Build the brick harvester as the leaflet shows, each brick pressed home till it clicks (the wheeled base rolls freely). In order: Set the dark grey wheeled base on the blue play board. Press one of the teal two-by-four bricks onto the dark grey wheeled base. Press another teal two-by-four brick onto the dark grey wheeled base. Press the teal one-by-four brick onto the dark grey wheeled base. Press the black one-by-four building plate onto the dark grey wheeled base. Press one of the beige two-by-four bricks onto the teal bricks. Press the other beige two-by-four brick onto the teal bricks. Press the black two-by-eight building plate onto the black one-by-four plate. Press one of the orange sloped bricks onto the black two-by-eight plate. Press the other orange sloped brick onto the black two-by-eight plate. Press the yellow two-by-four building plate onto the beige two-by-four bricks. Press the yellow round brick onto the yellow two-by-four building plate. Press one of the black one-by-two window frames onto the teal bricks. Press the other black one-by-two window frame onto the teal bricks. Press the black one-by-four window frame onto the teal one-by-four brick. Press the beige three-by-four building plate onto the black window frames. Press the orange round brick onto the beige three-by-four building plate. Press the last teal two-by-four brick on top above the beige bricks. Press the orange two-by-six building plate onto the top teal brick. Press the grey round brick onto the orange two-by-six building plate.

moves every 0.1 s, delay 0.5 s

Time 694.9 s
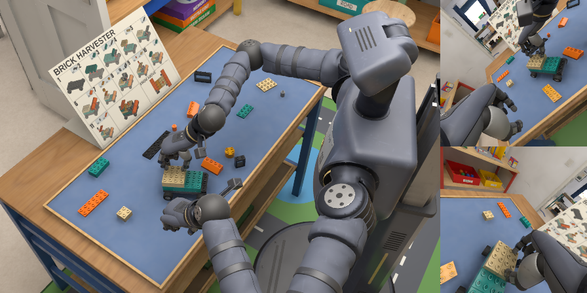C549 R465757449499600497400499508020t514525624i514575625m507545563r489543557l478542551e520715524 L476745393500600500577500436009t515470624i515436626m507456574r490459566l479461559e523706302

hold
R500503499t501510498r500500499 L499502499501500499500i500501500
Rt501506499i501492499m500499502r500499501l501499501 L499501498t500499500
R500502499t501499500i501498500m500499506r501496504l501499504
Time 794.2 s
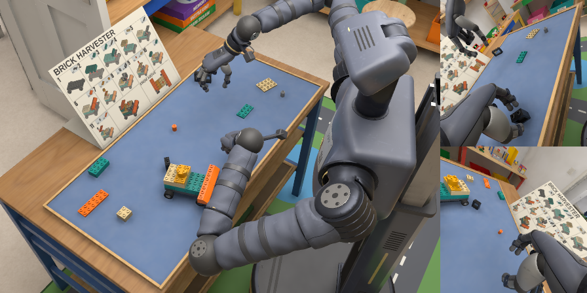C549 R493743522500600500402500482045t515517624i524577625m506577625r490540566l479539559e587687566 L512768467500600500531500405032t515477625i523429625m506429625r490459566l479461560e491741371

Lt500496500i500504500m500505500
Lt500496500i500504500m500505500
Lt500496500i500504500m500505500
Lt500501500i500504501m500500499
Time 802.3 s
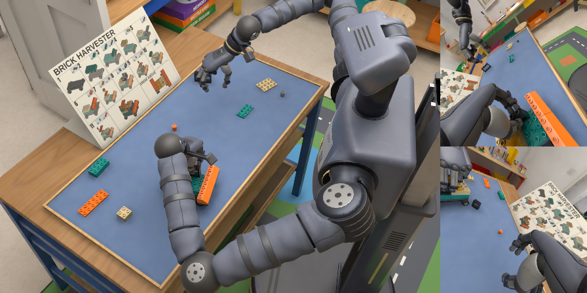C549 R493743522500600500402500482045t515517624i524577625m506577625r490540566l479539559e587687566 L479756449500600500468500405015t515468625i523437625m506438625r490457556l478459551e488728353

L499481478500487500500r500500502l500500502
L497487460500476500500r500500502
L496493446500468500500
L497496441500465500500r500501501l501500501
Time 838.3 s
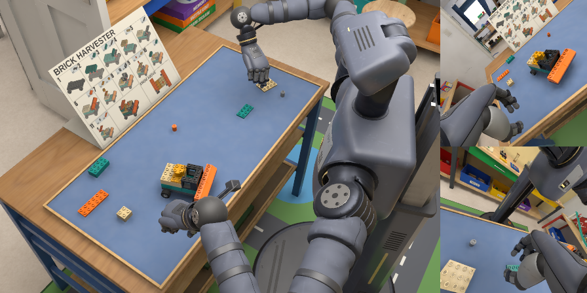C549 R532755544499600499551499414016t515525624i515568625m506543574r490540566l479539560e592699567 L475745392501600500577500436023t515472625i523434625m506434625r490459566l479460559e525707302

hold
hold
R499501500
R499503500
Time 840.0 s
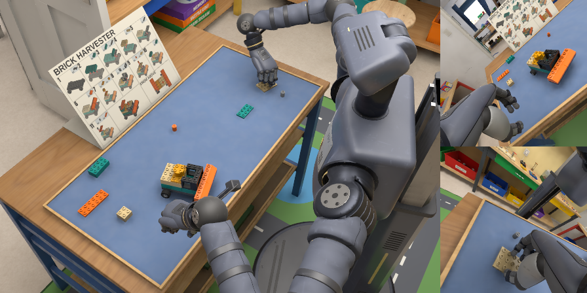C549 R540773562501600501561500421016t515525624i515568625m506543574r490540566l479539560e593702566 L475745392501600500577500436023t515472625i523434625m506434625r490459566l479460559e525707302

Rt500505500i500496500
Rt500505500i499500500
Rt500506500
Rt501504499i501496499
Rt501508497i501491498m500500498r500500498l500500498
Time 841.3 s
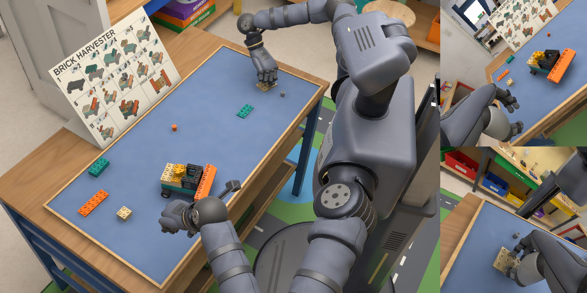C549 R540773562501600501561500421008t515532624i515566625m506543571r490540563l479539557e593702566 L475745391501600500577500436023t515472625i523434625m506434625r490459566l479460559e525707302

R495467494500504500500t500505499i500494499m500500497r500501498l500500498
R489461485500509500500t500504499i500495499m500501499r499502500l500501499
R479470470500518500500m500501501l500501500
R470483458499526500500t500505499i501495499l500500501e495494500 Le500500499
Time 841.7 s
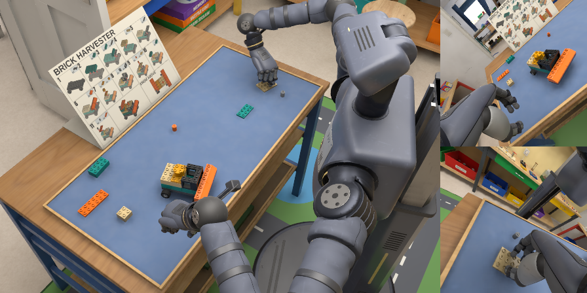C549 R540773562501600501561500421008t515532624i515566625m507544568r491540560l479540555e593702566 L475745392501600500577499436023t515472625i523434625m506434625r490459566l479460559e525707302

R466490452499530500500t500506498i501494498
R465493451500531500500t500507498i501492498m500500499r500501499l500500499
R465495450500531500500t501509498m500500498
R465496449499532501500t501510497i501490497r500501498
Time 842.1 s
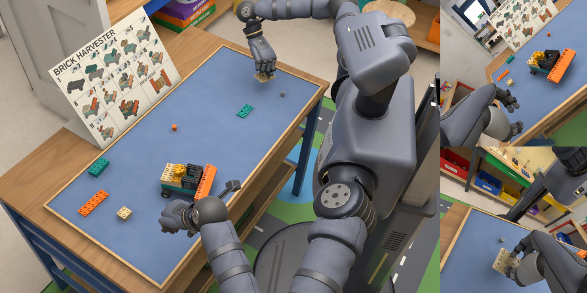C549 R536758557500600501553501415009t515531624i515566626m507544565r490541558l479541553e595700566 L475745392501600500577500436023t515472625i523434625m506434625r490459566l479460559e525707302

R466496449499532501500i502490497m500500498l500501499
R467495449500532501500
R469495448500532501500r500500499e480493499 Le500499499
R471495449500531501500e475490498
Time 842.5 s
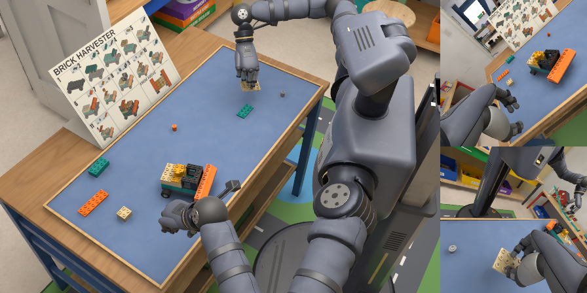C549 R521753536501600501510501401009t515531624i515565625m507544566r490542558l478541553e592699567 L475745392501600500577499436023t515472625i523434625m506434625r490459566l479460559e525707302

R474495451500529501500e470490496
R477496454499527501500
R479496455500527502500
R481496455500527501500
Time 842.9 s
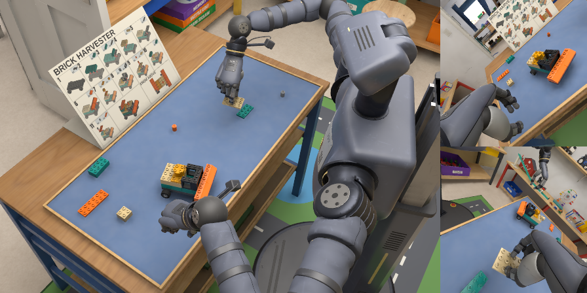C549 R508751517502600501469501405009t515531624i515565625m507545563r490543557l478542552e586699566 L475745392501600500577499436023t515472625i523434625m506434625r490459566l479460559e525707302

R481496454500527501500e447502480
R480495450500529501500e438504471
R480495445500532501500e429498457
R480494442500533501500e427492442
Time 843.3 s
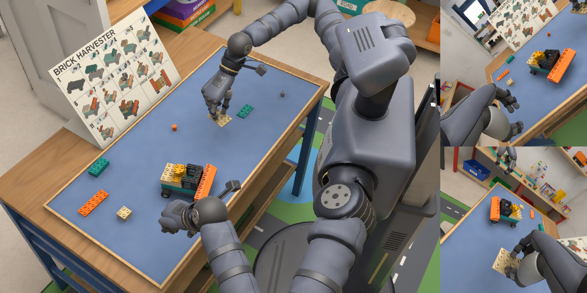C549 R496748493502600500427501431009t515531624i515565625m507544563r490543556l478542551e573695564 L475745392501600500577499436023t515472625i523434625m506434625r490459566l479460559e525707302

R480494442500534501500e433489432
R481496447500531500500e446490430
R484499453500527500500e460492435
R491506471500517501500e477500456
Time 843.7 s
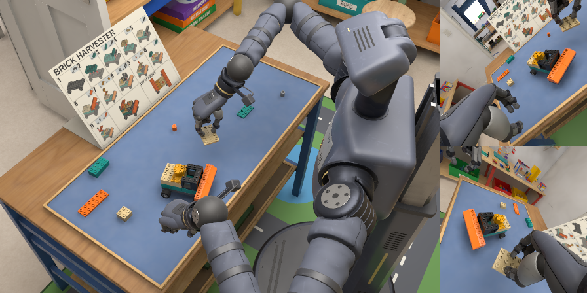C549 R488745471501600500405501468009t515531624i515565625m507544563r490543556l478542551e549694555 L475745392500600500577499436023t515472625i523434625m506434625r490459566l479460559e525707302

R497514489500507501500e491507482
R500513499e498505497
hold
hold
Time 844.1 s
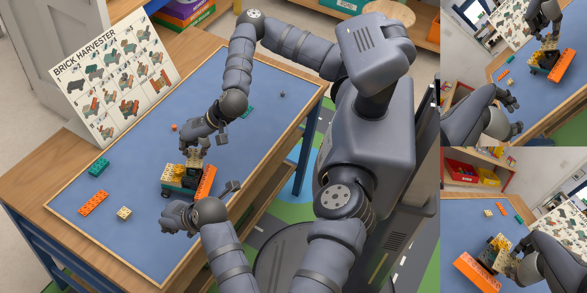C549 R479743447501600500401501515009t515531624i515565625m507544563r490543556l478542551e521691527 L475746391501600500577499436023t515472625i523434625m506434625r490459566l479460559e525707302

hold
R501501503494501501500
R502502505489501502500
R502503504492501501500
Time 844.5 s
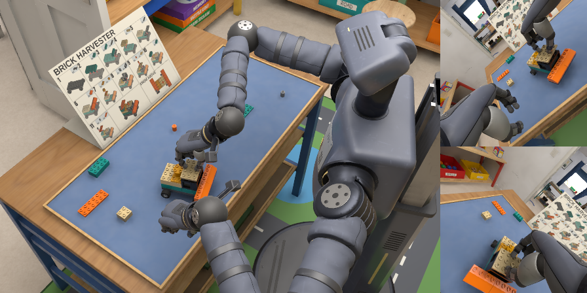C549 R477747442500600500403500526009t515531624i515565625m507544563r490543556l478542551e514692515 L475745392501600500577499436023t515472625i523434625m506434625r490459566l479460559e525707302

hold
R500502499
hold
R500502501
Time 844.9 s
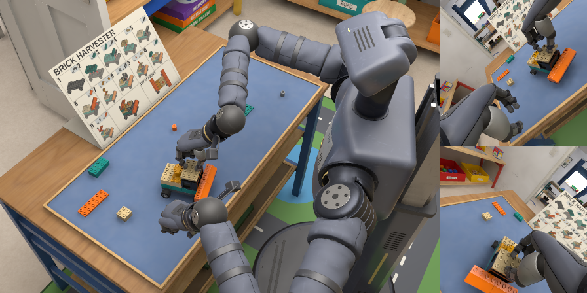C549 R478747442499600494404500527009t515531624i515565625m507544563r490543556l478542551e515693517 L475745391501600500577500436023t515472625i523434625m506434625r490459566l479460559e525707302

R500502501
hold
R500502500
R500504500
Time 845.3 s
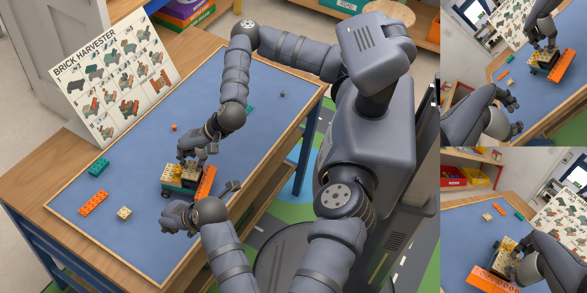C549 R478747442498599489404501527009t515531624i515565625m507544563r490543556l478542551e517696521 L475745391501600500577499436023t515472625i523434625m506434625r490459566l479460559e525707302

R500505500
R500505501
R499504502
R499503501
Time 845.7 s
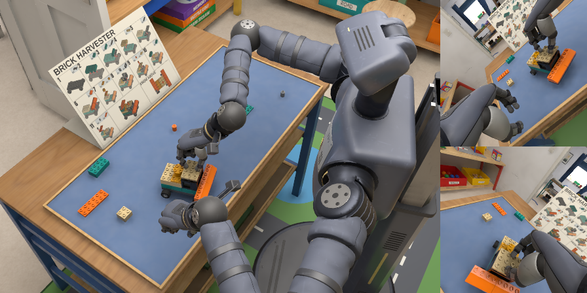C549 R478748443498599489404501527009t515531624i515565625m507544563r490543556l478542551e517696521 L475745392501600500577499436023t515472625i523434625m506434625r490459566l479460559e525707302

R499503500
R499503499
hold
R500503498
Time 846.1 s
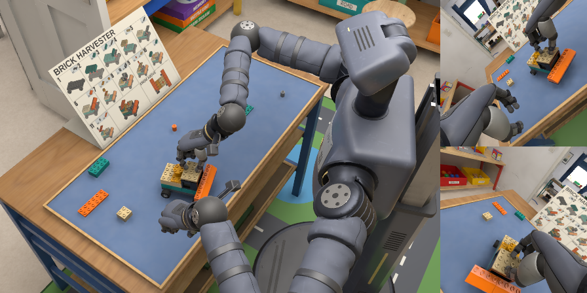C549 R478749443498599489404501527009t515531624i515565625m507544563r490543556l478542551e517697521 L475745392501600500577499436023t515472625i523434625m506434625r490459566l479460559e525707302

hold
R500504499
R500505500
R500507500
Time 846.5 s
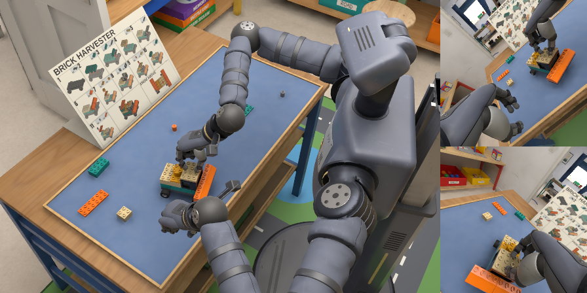C549 R477749443498599489404501527009t515531624i515565625m507544563r490543556l478542551e517697521 L475745392500600500577500436023t515472625i523434625m506434625r490459566l479460559e525707302

R501510500
R501513500
R500515500
R500517500
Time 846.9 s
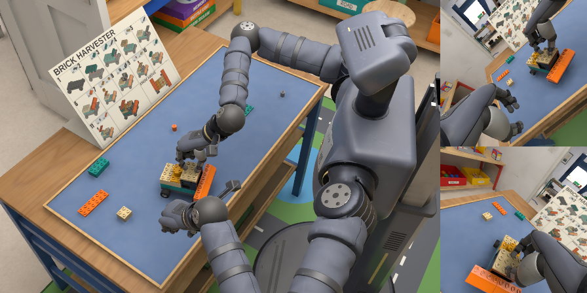C549 R477750443498599489404501527009t515531624i515565625m507544563r490543556l478542551e516697521 L475745392500600500577500436023t515472625i523434625m506434625r490459566l479460559e525707302

R501520500
R501521500
R501524500
hold
